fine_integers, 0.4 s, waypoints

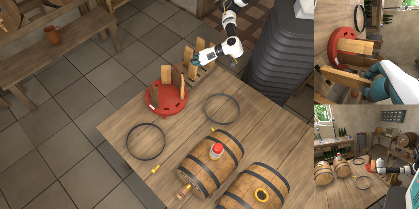R 251 -558 969, -45 -65 -62, 82 -57 0, 8, tips 15 36 124, 23 59 125, 6 59 125, -9 40 59, -21 39 53. Base. Camera 1128 -551 1909, -50 -14 -85, -20 98 -5
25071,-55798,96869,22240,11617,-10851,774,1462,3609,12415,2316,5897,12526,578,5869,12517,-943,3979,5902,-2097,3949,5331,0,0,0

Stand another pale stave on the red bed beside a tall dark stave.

29059,-55151,103836,21696,12339,-10661,0,1653,5295,11798,2198,5163,12268,556,5141,12176,-996,4117,5676,-2090,4037,5207,1,-7,-1
